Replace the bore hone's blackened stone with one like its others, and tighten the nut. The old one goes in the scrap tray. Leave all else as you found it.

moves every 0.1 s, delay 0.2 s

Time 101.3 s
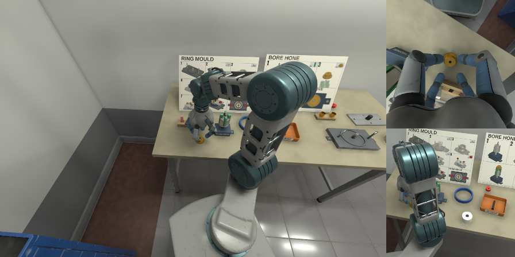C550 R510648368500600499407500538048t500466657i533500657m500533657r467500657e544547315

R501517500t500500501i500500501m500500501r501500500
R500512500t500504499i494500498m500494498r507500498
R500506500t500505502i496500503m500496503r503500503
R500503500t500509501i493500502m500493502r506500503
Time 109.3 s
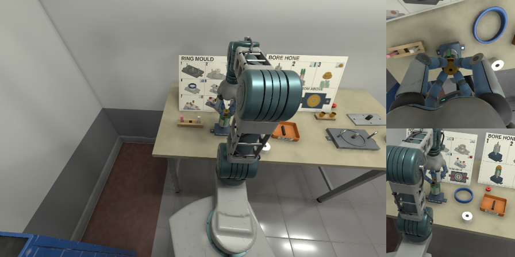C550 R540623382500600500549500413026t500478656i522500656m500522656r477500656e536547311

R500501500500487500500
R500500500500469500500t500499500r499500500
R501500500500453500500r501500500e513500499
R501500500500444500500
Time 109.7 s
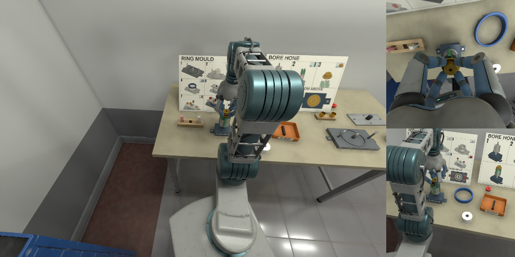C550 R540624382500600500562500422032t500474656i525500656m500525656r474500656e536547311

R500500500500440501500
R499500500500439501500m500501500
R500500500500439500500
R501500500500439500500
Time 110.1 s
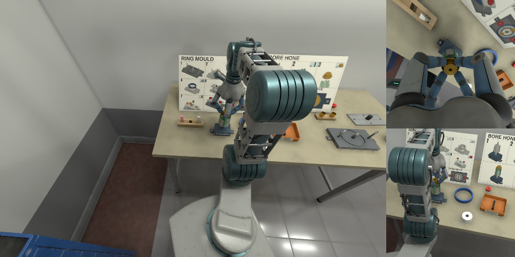C550 R540624382500600500600500492032t500474656i525500656m500525656r475500656e541547311

R500500501500439500500
R500500500500439500500t500499500i501500500m500501500r499500500e514500502
R500500500500439500500r498500500
R501500500499439500500i501500500m500501500
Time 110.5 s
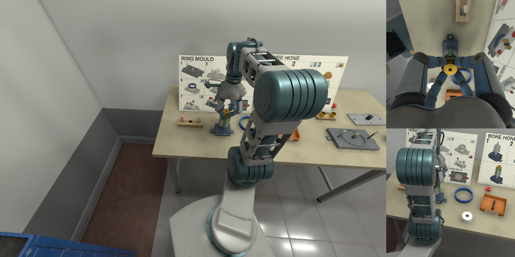C550 R540624382500600500569500573033t500474656i526500656m500526657r475500656e546547311

R500500500499439500500t500498501i502500501m500502501r498500501
R500500500500439500500
R500500500500439501500t500498501i502500501r498500501
R500500500500439500500m500501500
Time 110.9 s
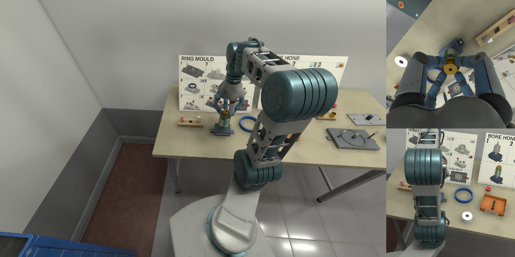C550 R540624382500600500486500599036t500473656i527500656m500527657r473500656e550547312

R500500500500439500500
R500500500500439500500i501500500m500501500
R500500500500439500500
R500500500500439500500
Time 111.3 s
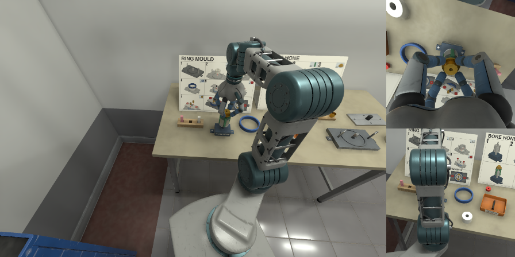C550 R540624382500600500414500551038t500471657i528500657m500529657r472500657e553547312

R500500500500439500500
R500500500500439500500r499500500
R500500500500442500500
R500500500500446500500
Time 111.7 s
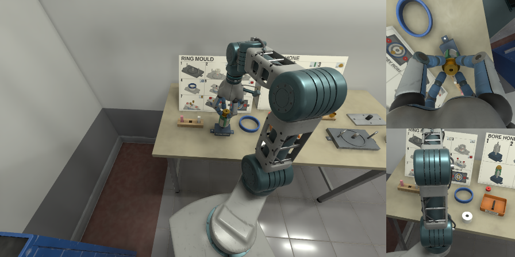C550 R540624382500600500407500464039t500471657i529500657m500529657r472500657e555547313

R500500500501460500500t500511500i489500500m500488500r511500500
R500500500501479500500
R500499500500505500500t500509500i490500500m500501500r510500500
R500502500500531500500t500504497i492500496m500491495r507500496
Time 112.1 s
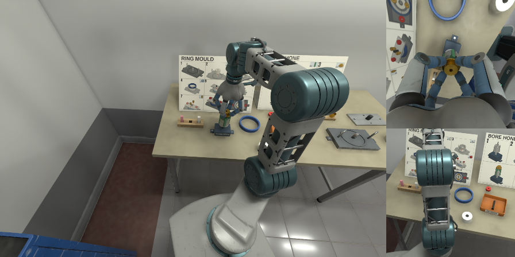C550 R540624382500600500450500414031t500476658i525500658m500526658r475500657e556547313

R500502500500550500500t500505496i490500494m500488494r509500494e500500500
R500502500500559500500t500506496i489500494m500487495r510500494
R500501500500561500500i488500494m500488495
R500501500500562500500t500508496i488500494m500487494r512500494
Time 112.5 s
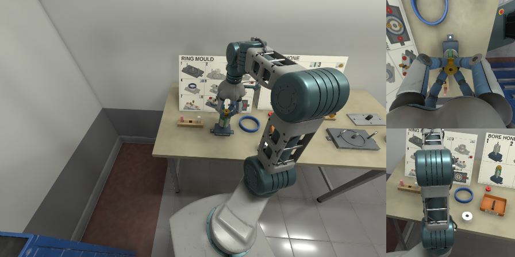C550 R540623382500600500415500447027t500478657i523500657m500523657r477500657e556547313

R500501500500562500500i487500494m500486494r513500494
R500501501500561500500t500509496i485500493m500485493r514500493
R500501501500561500500t500510496i484500493m500484493r515500493
R500501501500561500500t500510495i483500491m500483492r516500492
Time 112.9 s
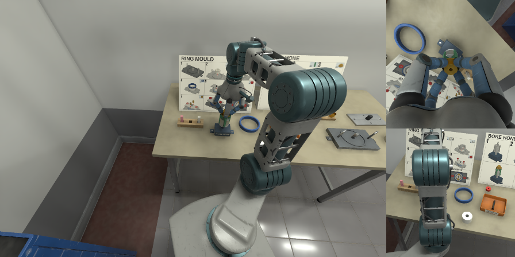C550 R540624382500600500406500533026t500478657i523500657m500523657r477500657e554547312

R500501501500561500500t500511495i482500491m500482492r517500492
R500501501500561500500t500512494i481500490m500481491r518500491e495500500
R500501501500562500500t500513494i480500489m500480490r519500490
R500501501500562500500i479500489m500479490r520500490
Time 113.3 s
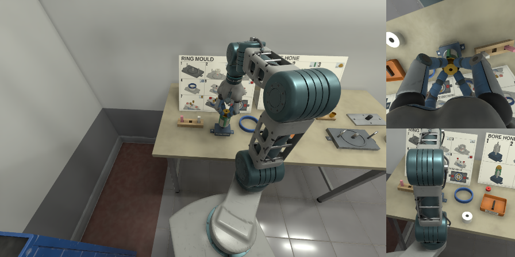C550 R540624382500600500456500590026t500478656i522500657m500523657r478500657e551547312

R500501501500561500500
R500501501500561500500
R501501501500561500500
R501501501500561500500
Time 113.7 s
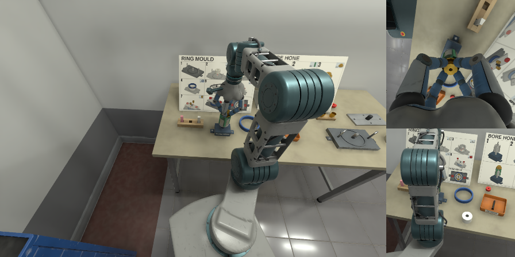C550 R540624382500600500553500585025t500478656i522500657m500523657r478500656e548547311

R501501501500562500500e491500500
R501501501500562500500
R501501501500561500500
R501501501500561500500
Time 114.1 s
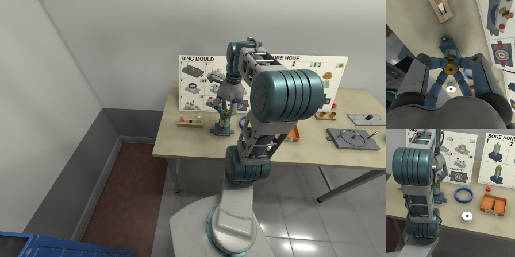C550 R540624382500600500599500511025t500478656i522500657m500522657r478500656e544547311

R501501500500560500500
R501501500500556500500i479499489m500480490r520499489e490500500
R501501500500542500500
R501501500500521500500
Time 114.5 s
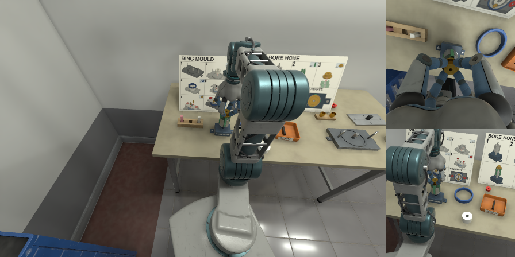C550 R540624382500600500572500431025t500478656i522500657m500522657r478500656e538547311

hold
hold
R501501500500499500500t500510495i484499492m500485493r516499492
R501501500500498500500t500503499i494500498m500495498r505500498
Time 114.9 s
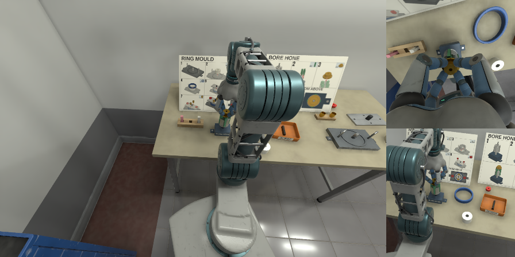C550 R540624382500600500550500413025t500478656i522500657m500522657r478500656e536547311

R501501500500497500500t500499500i501500500m500501500r499500500
R501501500500493500500t500497500i503500500m500503500r497500500
R501501500500478500500t500496500i505500500m500504500r496500500
R500501500500460500500
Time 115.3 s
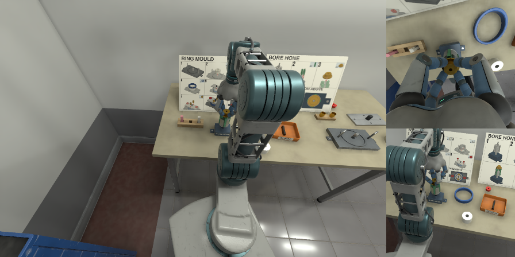C550 R540624382500600500552500415028t500477657i523500657m500524657r476500657e536547311

R500501500500447500500t500498500
R500500500500441500500t500498500i501500500
R500500500500439501500t500499500e516500500
R500500500500439501500
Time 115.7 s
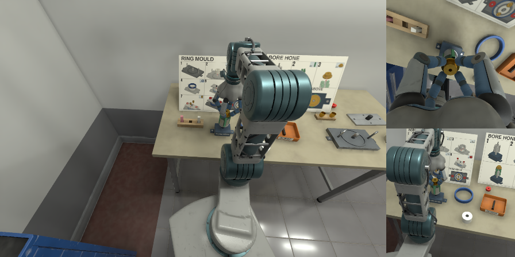C550 R540624382501600500592499460035t500473657i527500657m500527657r473500657e539547311

R501500500500439500500
R500500500500439500500
R500500500500439500500
R500500500500439500500i501500500m500501500r499500500
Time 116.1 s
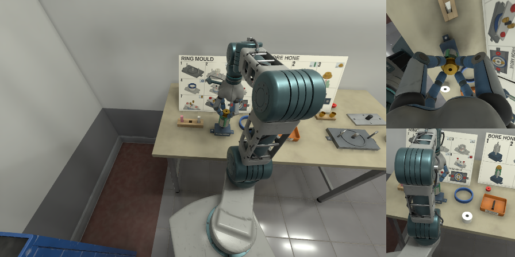C550 R540624382500600500589500546036t500472657i528500657m500527657r473500657e545547311

R500500500500439500500
R500500500499439500500t500499500m500501500
R500500500500439500500m500501500
R500500500500439500500i501500500r499500500
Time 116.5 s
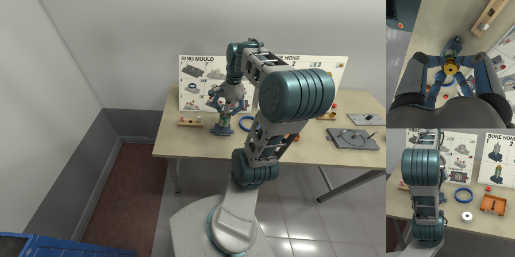C550 R540624382500600500519500598037t500472657i528500657m500528657r472500657e549547311

R500500500500439500500
R500500501500439500500t500499501
R500500500500439500500e510501502
R500500500500439500500m500501500
